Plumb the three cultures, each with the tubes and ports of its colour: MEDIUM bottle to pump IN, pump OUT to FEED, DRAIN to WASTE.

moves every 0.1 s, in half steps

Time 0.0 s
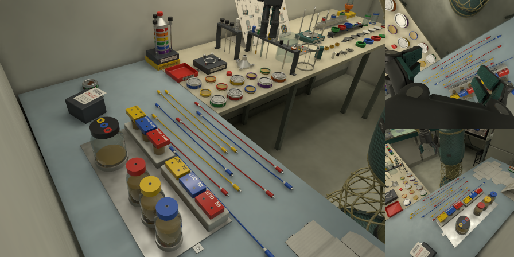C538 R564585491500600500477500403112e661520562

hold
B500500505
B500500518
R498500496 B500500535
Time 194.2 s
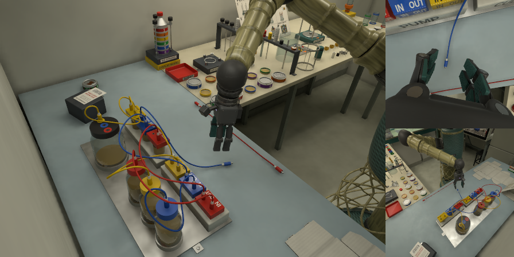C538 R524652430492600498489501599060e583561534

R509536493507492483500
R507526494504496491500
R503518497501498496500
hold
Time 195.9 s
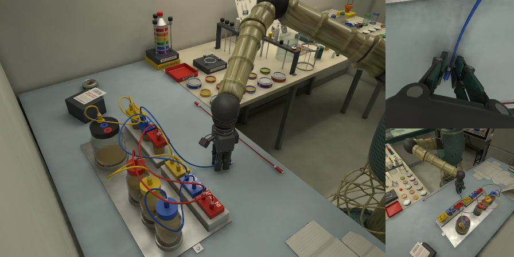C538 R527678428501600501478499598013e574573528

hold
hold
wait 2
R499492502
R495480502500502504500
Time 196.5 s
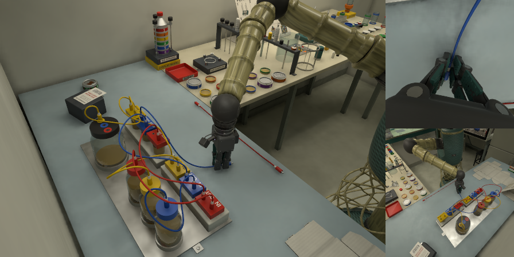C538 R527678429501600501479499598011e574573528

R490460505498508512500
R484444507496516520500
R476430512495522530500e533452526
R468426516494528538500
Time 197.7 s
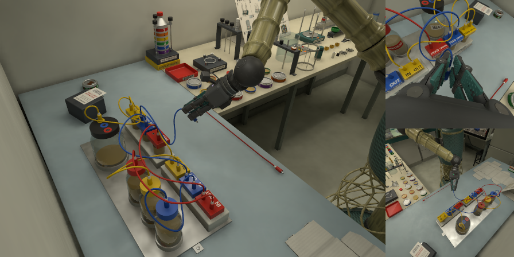C538 R499632447427566517530509595011e594543533

R418414552512516547500
R414414546515512544500
R407418535515506540500
R401424522516500536500
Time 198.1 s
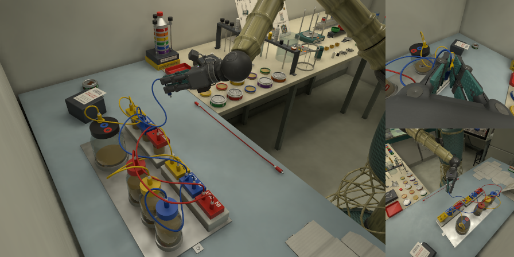C538 R480614457412538528535512593011e594540529

R395432504517494533500
R392440486517488528500
R388456467516480525500
R390474453515474523500e459536456
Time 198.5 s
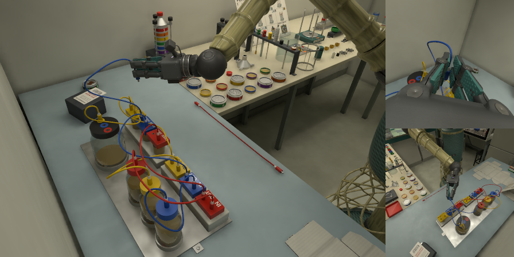C538 R457601454404516523525508597011e588544521

R393498443514468520500
R402520436511460515500
R420548441508454512500
R440568449507454509500
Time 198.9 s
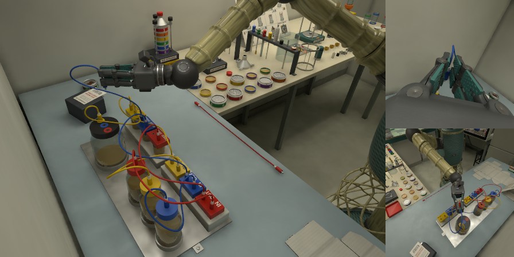C538 R438603443400504502502502600011e578557516

R468580462506458507500
R489580472504466501500
R505564482502478501500
R511544489500488500500e492532516
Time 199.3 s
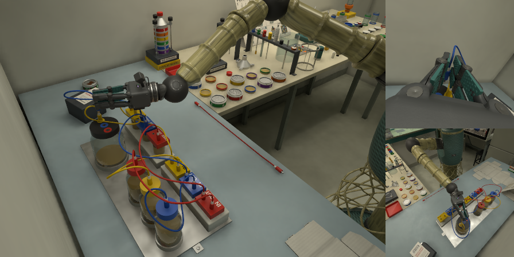C538 R432618436403501475475499597011e573572522

R510526491e496514505
R508514495
R503506497
R500502500
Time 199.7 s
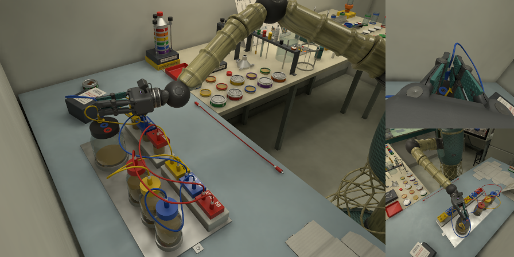C538 R434624434404501472472499596011e572574523

hold
hold
hold
R500514504501500503500
R502528507500500506500
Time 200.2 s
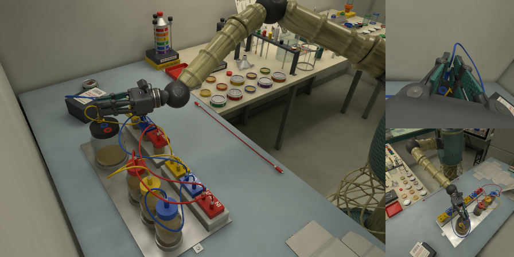C538 R434625435404501472472499596011e572575523

R500532506
R499528504
R502520501
R503518499
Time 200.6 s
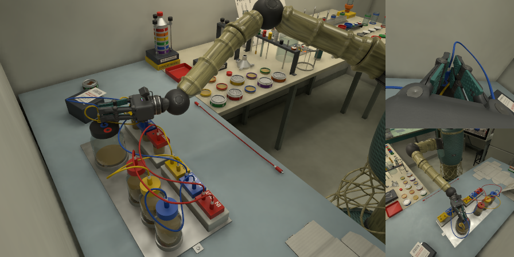C538 R434631436404499472472499596011e570581525

R501518498
R501524498
R501534498
R498542499
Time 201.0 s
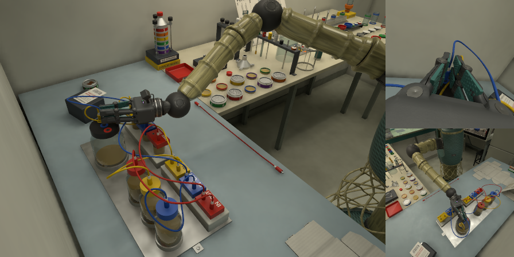C538 R434632436404496472472499596011e570583525

R498546499
R498546499
hold
R498540499
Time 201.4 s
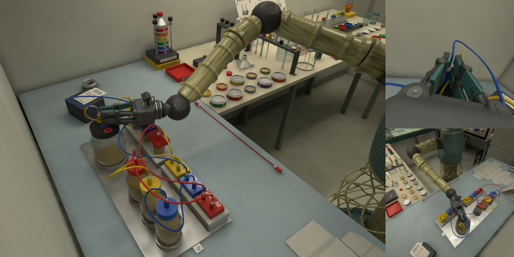C538 R434633436404495472472499596011e569585525

R498528499
R496514499e503482493
R498502499
R499494497
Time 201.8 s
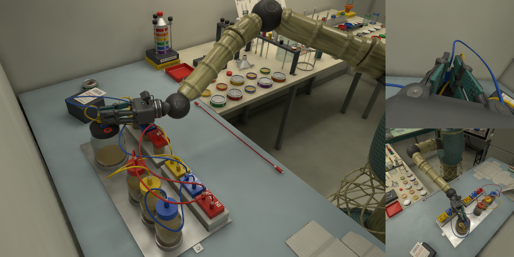C538 R434633436404498472472499596011e570582525

hold
R500492500
hold
hold
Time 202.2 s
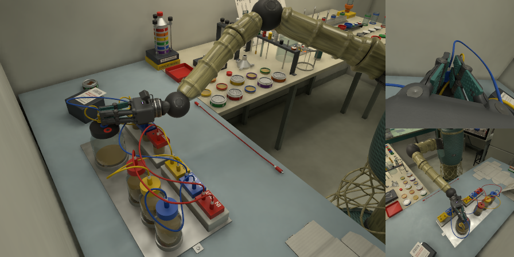C538 R434633436404499472472499596011e570581524

R500496500499500502510
R502498501500500500507
hold
R503504499
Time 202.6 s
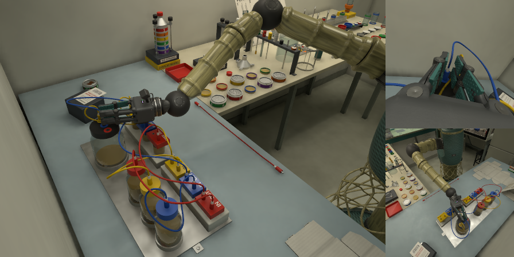C538 R434633436404499472472499596018e570581525

R509500499
R520492504
R538476508499504497500
R553460514498508495540
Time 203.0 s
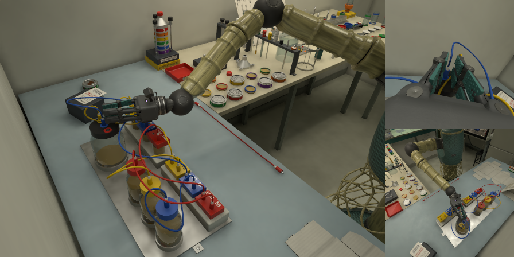C538 R438631437404500473473500596018e572578527

R568436518494516487540
R579424522491522479536e554390510
R593422521489526474500e563380503
R599434521486530471500e567388498
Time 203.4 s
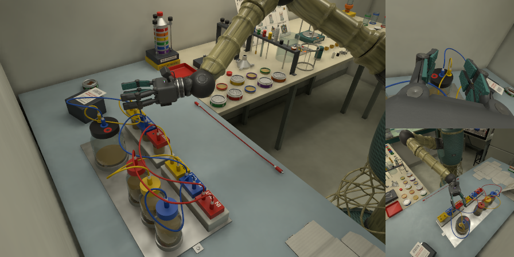C538 R455616441402511486487508599060e583557531

R608458520484532468500
R616478517483532466500
R621498508482530463500
R625512499482530463500
